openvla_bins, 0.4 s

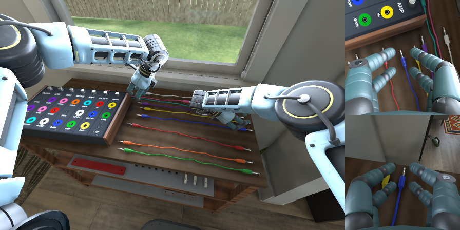R 294 22 598, 87 32 37, 1 75 -67, 21, tips 19 -19 131, 19 19 131, -19 19 131, -19 -19 131. L -146 -92 594, -42 44 79, 44 -67 60, 22, tips 19 19 131, 19 -19 131, -19 -19 131, -19 20 131. Base. Camera 536, 0 -67 -75

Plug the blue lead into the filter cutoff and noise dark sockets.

140 144 150 128 144 116 48 128 128 128 128 128 128 128 128 128 128 128 128 128 128 128 128 128 128 50 128 128 128 128 128 128 128 128 128 128 128 128 128 128 128
